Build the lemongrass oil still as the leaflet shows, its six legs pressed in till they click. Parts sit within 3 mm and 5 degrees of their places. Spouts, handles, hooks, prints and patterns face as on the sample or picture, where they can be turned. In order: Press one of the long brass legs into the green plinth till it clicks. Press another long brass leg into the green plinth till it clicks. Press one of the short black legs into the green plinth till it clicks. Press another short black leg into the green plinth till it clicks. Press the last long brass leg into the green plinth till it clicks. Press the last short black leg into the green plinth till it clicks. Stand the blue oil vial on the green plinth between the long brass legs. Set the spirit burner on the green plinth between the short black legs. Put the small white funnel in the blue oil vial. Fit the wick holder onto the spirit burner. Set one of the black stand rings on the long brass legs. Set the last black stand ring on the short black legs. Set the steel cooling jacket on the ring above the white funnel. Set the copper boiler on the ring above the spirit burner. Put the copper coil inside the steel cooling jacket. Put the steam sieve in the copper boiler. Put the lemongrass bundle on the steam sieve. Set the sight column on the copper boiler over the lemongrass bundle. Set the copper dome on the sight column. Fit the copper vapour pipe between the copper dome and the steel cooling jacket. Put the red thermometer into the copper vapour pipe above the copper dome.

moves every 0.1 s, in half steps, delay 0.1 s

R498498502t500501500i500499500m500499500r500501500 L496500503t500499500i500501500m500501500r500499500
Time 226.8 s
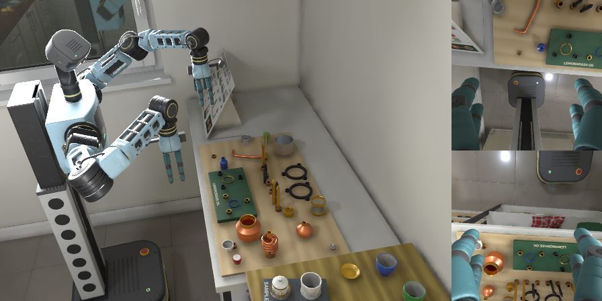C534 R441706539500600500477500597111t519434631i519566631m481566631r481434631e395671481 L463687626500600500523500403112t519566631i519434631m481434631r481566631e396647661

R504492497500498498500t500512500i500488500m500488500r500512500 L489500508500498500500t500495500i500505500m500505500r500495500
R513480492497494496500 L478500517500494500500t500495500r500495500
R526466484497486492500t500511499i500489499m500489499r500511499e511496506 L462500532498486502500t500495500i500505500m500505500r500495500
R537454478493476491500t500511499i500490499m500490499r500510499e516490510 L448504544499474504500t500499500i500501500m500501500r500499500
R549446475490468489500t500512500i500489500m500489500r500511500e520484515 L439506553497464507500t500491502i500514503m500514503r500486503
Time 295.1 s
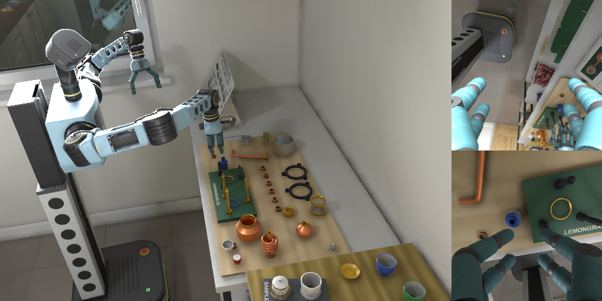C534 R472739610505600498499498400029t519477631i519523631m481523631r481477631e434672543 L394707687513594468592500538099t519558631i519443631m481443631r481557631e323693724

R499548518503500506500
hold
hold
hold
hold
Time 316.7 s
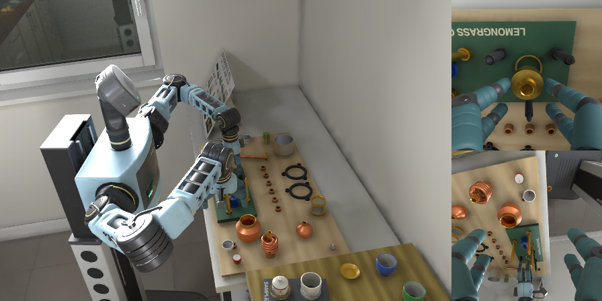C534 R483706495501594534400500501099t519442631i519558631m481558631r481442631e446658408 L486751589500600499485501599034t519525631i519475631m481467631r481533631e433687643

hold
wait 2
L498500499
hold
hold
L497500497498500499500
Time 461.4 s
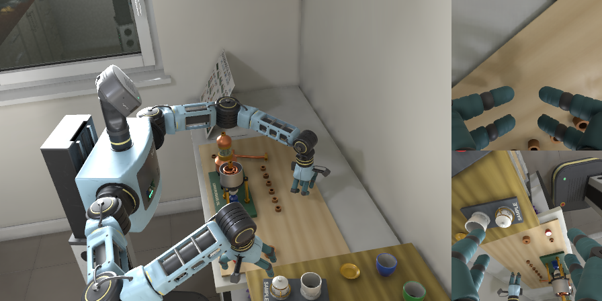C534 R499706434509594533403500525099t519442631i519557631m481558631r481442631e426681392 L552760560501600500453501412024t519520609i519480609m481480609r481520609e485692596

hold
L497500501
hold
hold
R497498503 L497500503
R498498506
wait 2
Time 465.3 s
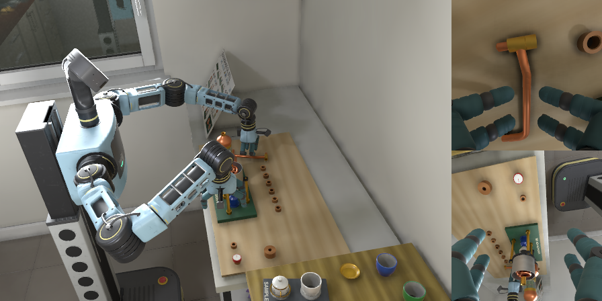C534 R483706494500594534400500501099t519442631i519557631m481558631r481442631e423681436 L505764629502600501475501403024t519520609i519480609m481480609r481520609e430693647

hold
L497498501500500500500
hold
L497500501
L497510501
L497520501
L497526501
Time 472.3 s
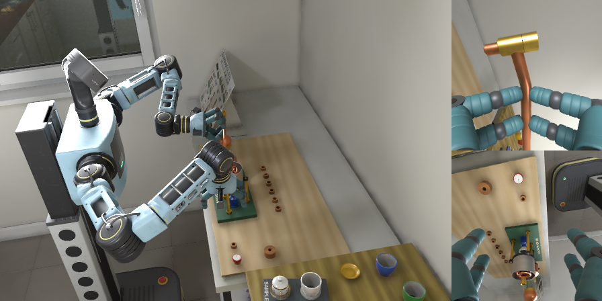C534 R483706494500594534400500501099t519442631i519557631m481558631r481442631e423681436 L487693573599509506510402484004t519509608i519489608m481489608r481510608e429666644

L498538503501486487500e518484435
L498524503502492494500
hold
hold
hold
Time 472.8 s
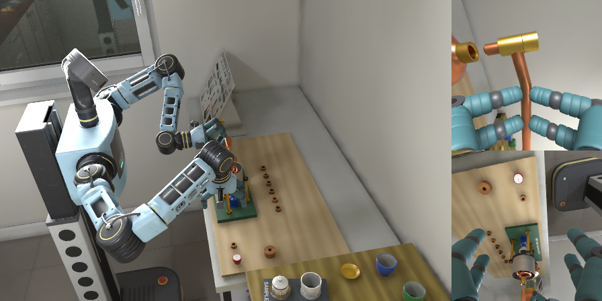C534 R483706494500594534400500501099t519442631i519557631m481558631r481442631e423681436 L487700573599499516502401484004t519509608i519489608m481489608r481510608e433662631

hold
L497506501501500503500
L497512501502500504500e499492490
L497514501e498488484
L499514502e498484484
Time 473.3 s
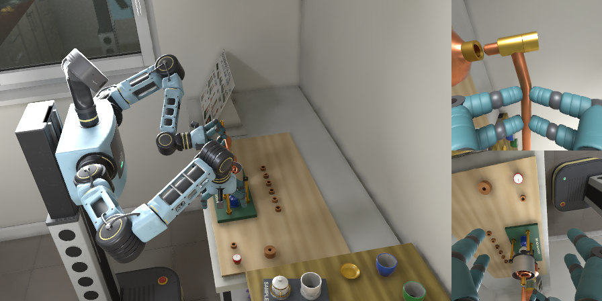C534 R483706494500594534400500501099t519442631i519557631m481558631r481442631e423681436 L487701573599501516504402483004t519509608i519489608m481489608r481510608e433662630

L499512502e498486484
L498514503e499488483
L496514502e499488483
L496512502e499490483
L497508501t500492495i500514488m500513489e500492486
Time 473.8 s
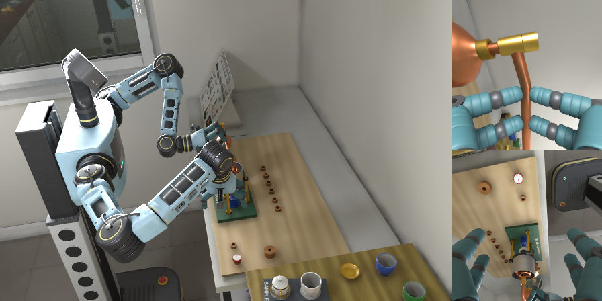C534 R483706494500594534400500501099t519442631i519557631m481558631r481442631e423681436 L487704573599501516504402482004t519509608i519489608m481489608r481510608e433659627

hold
hold
hold
hold
R511504498t500512500i500489500m500488500r500511500 Lt500496498i500507495m500507495r500493496
R524516496497500501500 Lt500500499i500499500m500499500r500499500
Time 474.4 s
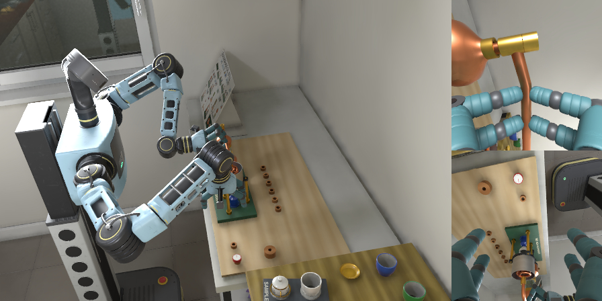C534 R483706494500594535400500501098t519442631i519557631m481558631r481442631e423681436 L487705573599501516504402483004t519509608i519489608m481489608r481510608e433658625

R535546494493500500500t500511500i500489500m500489500r500511500 Lt500502500i500498500m500498500r500502500
R536580492491500499500t500511500i500490500m500489500r500511500 L496500502t500504500i500496500m500496500r500504500
R529610495488500500500t500511500i500489500m500489500r500511500 L484500499t500511500i500490500m500490500r500510500e498490489
R518630498487500499500t500511500i500489500m500489500r500511500 L469498499t500512500i500490500m500490500r500512500e497488486
R506642499484500499500t500511500i500489500m500489500r500511500 L451496499499500502500t500507500i500494500m500494500r500508500
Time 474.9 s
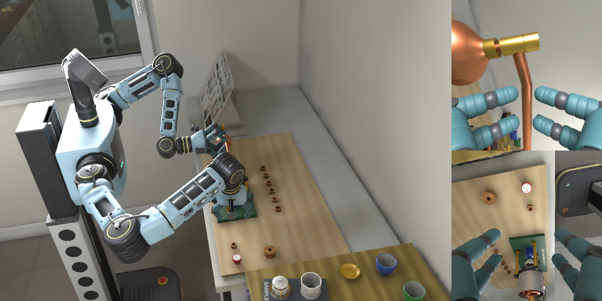C534 R490719493500595530400499501061t519462631i519540632m481540631r481460632e426683437 L486705573599501516504402483020t519518609i519482609m481482609r481517609e433657625

R496646502484500499500t500505500i500490500m500490500r500510500 L440492504496500507500r500503500
R491642503485500497500t500504500i500495500m500495500r500505500 L448486521493500515500
R490630505485498497500i500498499m500498499r500502499 L464478541488500523500
R487604506t500507498i500493498m500493498r500507498 L484474558483500530500
R490574505492500497500t500501500i500498500m500498500r500502500 L496470569479500536500
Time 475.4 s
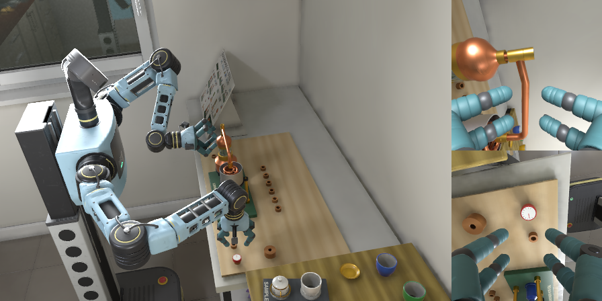C534 R490747492500598520400500500042t519471631i519530631m481530631r481470631e427689438 L477703576598511515513402487028t519522609i519478609m481478609r481522609e430654628

R492544505 L503470576477500540500
R494520501498500499500 L507472578476500541500
Ri500501500 L508474579476500541500e405510617
L510476580475500543500e404518605
L507478581475500543500e407524592
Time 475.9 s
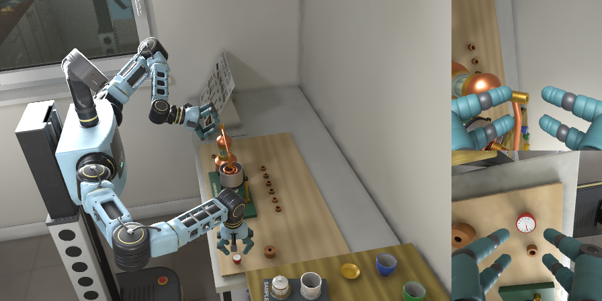C534 R489755493500598518400500500040t519472631i519528631m481528631r481471631e427691438 L478699591591540512540408502028t519522609i519478609m481478609r481522609e415653654

R499498502 L504482581475500543500e413530579
L502486582476500541500
L499488583476500541500
L493492584476500541500
L490494582475502543500
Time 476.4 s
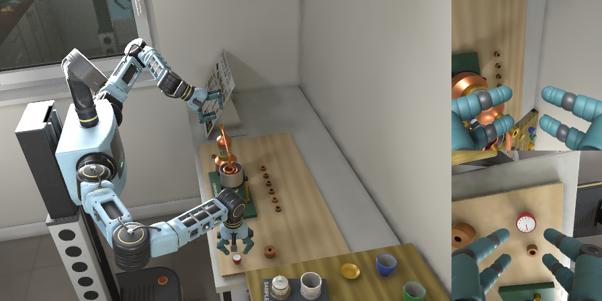C534 R489755493500598518400500500040t519472631i519528631m481528631r481471631e427692438 L479697607575566503565426516028t519522609i519478609m481478609r481522609e398659669

L484498580475502543500
L478504579475502543500
L473508578476500544500
L468512575476500544500
L463514572477500542500
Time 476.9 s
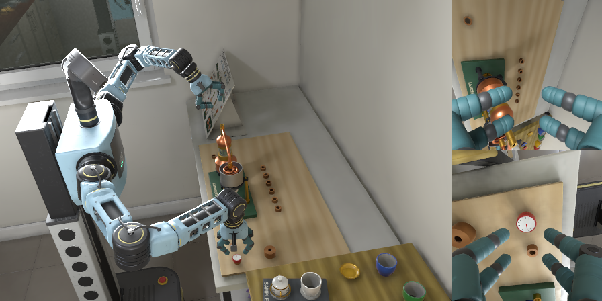C534 R489755493500598518400500500040t519472631i519528631m481528631r481471631e427692438 L475698623552585490584452526028t519522609i519478609m481478609r481522609e389666676

L458518568477500542500
L454520563477500542500
L449522560477500542500
L448524555478500541500
L450522548481500537500
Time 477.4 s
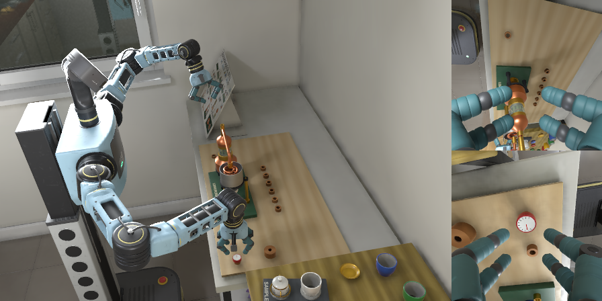C534 R489755493500598518400500500040t519472631i519528631m481528631r481471631e427692438 L466702636526593475593483531028t519522609i519478609m481478609r481522609e384671678

L455522540486500529500
L461518532
L473512520496500509500
hold
hold
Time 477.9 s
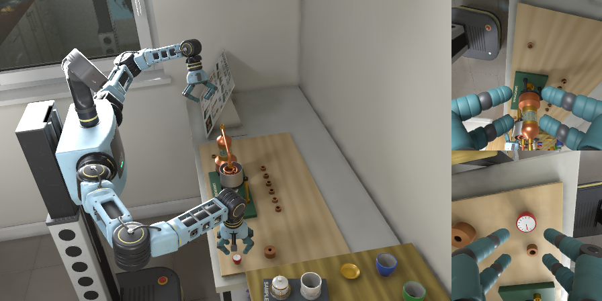C534 R489755493500598518400500500040t519472631i519528631m481528631r481471631e427692438 L459705643511594467595500532028t519522609i519478609m481478609r481522609e381675679

hold
hold
L498500499
hold
R498500499
R499500497
L498500499
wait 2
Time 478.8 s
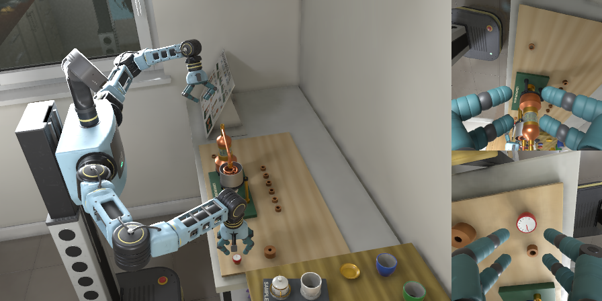C534 R489755493500598518400500500040t519472631i519528631m481528631r481471631e427692438 L458706643511594467595500532028t519522609i519478609m481478609r481522609e381675680

R498510499
R498520499
R498528499
R498530499
R497526501
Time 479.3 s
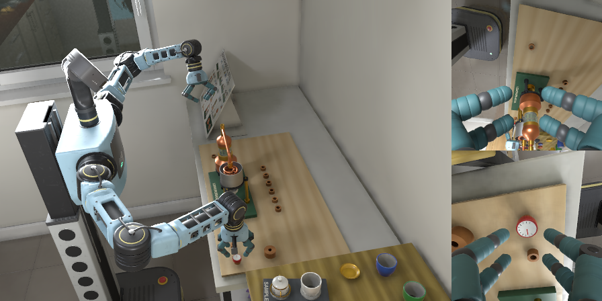C534 R489758493500598518400500500040t519472631i519528631m481528631r481471631e427692438 L458706643511594467595500532028t519522609i519478609m481478609r481522609e381675680

R497520501
R497512501498500499500
hold
hold
R498500499
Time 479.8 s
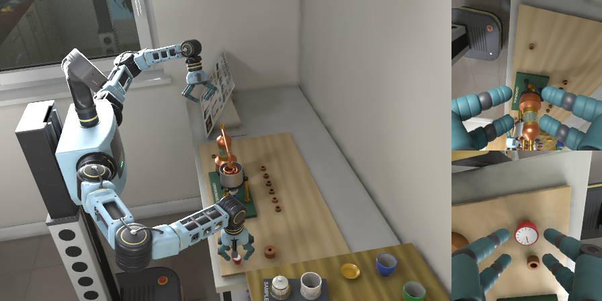C534 R489761493500599517400500500040t519472631i519528631m481528631r481471631e427693439 L458706643511594467595500532028t519522609i519478609m481478609r481522609e381675680

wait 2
Rt500508500i500496501
hold
Rt500507500i500496500
Ri500495500
Ri500495500
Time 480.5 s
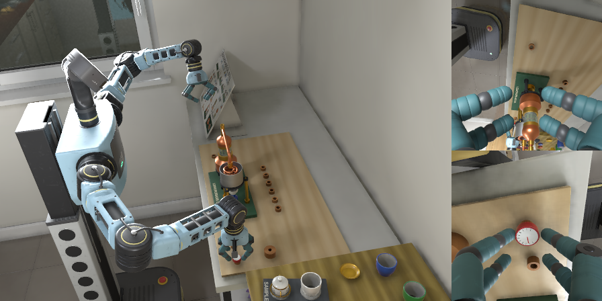C534 R489762493500599517400500500029t519479632i519525632m481528631r481471631e427693439 L458706643511594467595500532028t519522609i519478609m481478609r481522609e381675680

Rt499502499i500495500
Ri500495499
Rt499503498i500493498
hold
Rt501503499
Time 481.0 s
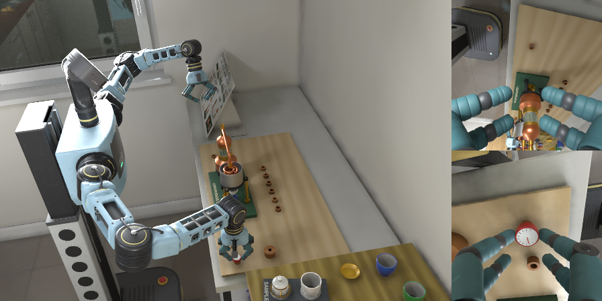C534 R489762493500599517400500500024t518480631i519521632m481528631r481471631e427693439 L458706643511594467595500532028t519522609i519478609m481478609r481522609e381675680

hold
Rt502504500i500493498
hold
hold
R497484501
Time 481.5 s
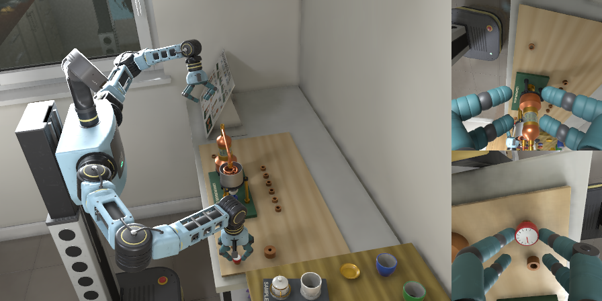C534 R489762493500599517400500500024t520480631i519521631m481528631r481471631e427693439 L458706643511594467595500532028t519522609i519478609m481478609r481522609e381675680

R497466501e499484497
R497440501 Le501492498
R498416503
R497402519
R497396538
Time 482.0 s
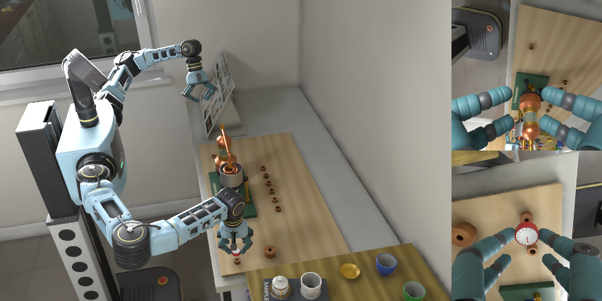C534 R489752493501599517400501500024t520480631i519521631m481528631r481471631e427690438 L458706643511594467595500532028t519522609i519478609m481478609r481522609e381675679

R494394565
R492396583
R489398598
R489400605
R488404611
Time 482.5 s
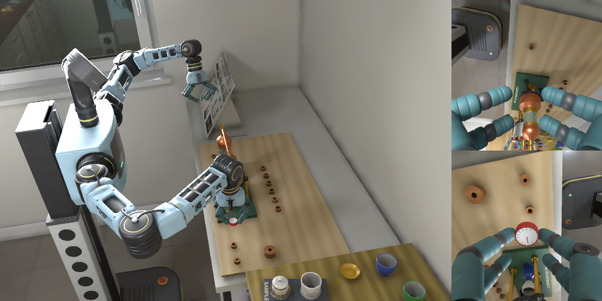C534 R488731507501599517400501500024t520480631i519521631m481528631r481471631e433686442 L458706643511594467595500532028t519522609i519478609m481478609r481522609e381674679

R488408614
R487410616502502501500
R488414618
R487416620
R487418620
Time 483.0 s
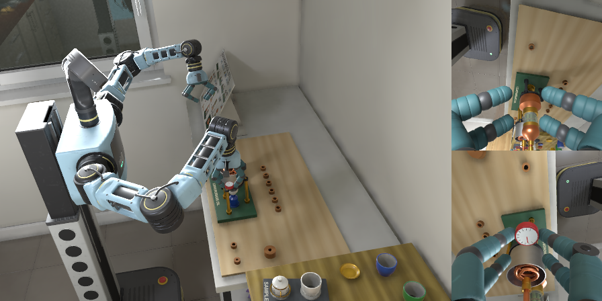C534 R486713530500599517400500501024t520480631i519521631m481528631r481471631e445679456 L458706643511594467595500532028t519522609i519478609m481478609r481522609e381674679

R487422623
R486424624
R487426627e524446618
R485430626
R486434629
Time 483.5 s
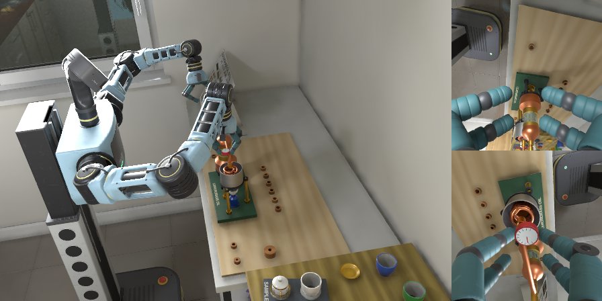C534 R484698556500599517400500501024t520480631i519521631m481528631r481471631e454670478 L458706643511594467595500532028t519522609i519478609m481478609r481522609e381674679

R485440631501502498500
R486448632 L498498496
R486460632
R488482618
R489504598
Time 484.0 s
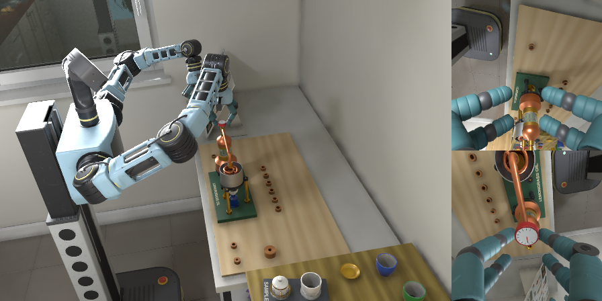C534 R482687582500599516400499501024t520480631i519521631m481528631r481471631e453661505 L458706643511594467595500532028t519522609i519478609m481478609r481522609e381674679

R494522565
R496530536
R499526513
hold
hold
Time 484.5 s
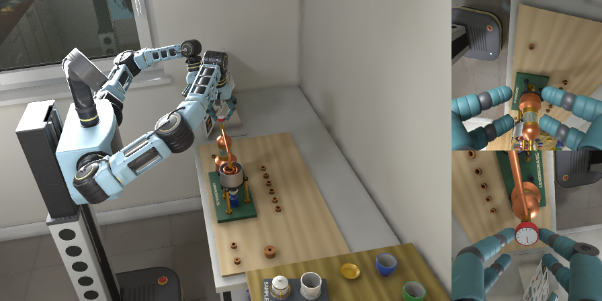C534 R481691593500599516400500502024t520480631i519521631m481528631r481471631e450661518 L458706643511594467595500532028t519522609i519478609m481478609r481522609e381674679

R498502499
hold
hold
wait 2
R496498495
R497498493
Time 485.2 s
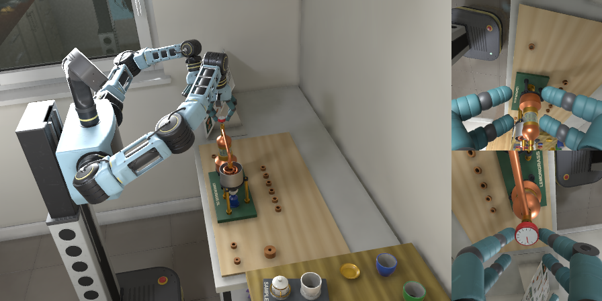C534 R481692594501599517400500502024t520480631i519521631m481528631r481471631e450662518 L458706643511594467595500532028t519522609i519478609m481478609r481522609e381674679

hold
hold
hold
hold
R498504496501494498500
R498508496502490497500
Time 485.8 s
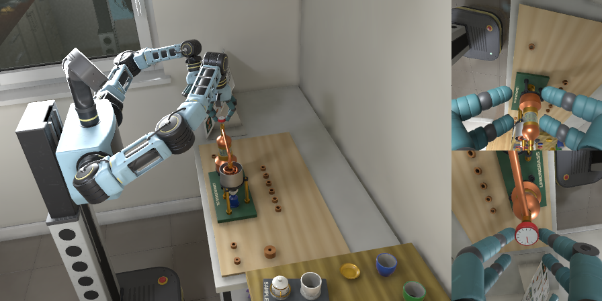C534 R481692593501599517400500502024t520480631i519521631m481528631r481471631e450662518 L458706643511594467595500532028t519522609i519478609m481478609r481522609e381674679

R498512496
R498512496
R497512498
R497512498
R497514498
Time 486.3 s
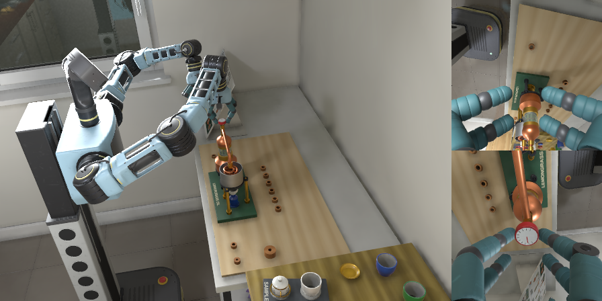C534 R481694593501598518400502497024t520480631i519521631m481528631r481471631e451663516 L458706643511594467595500532028t519522609i519478609m481478609r481522609e381674679

R498514496
hold
hold
hold
hold
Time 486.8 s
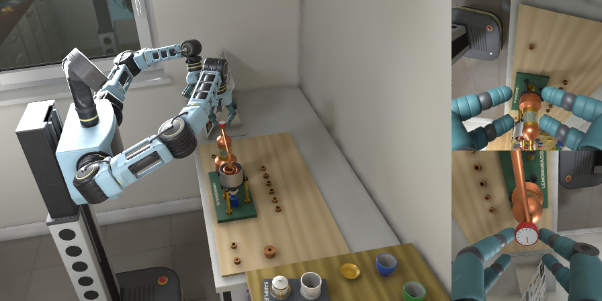C534 R481696593501598518400502497024t520480631i519521631m481528631r481471631e452664515 L458706643511594467595500532028t519522609i519478609m481478609r481522609e381674679

Rt499500500i500499500
Rt500501500i500501500
Rt500498500i500502500m500502500r500498500
Rt500496500i500504500m500505500r500495500
Rt500486500i500512500m500511500r500489500
Rt499476500i500523500m500521500r500479500
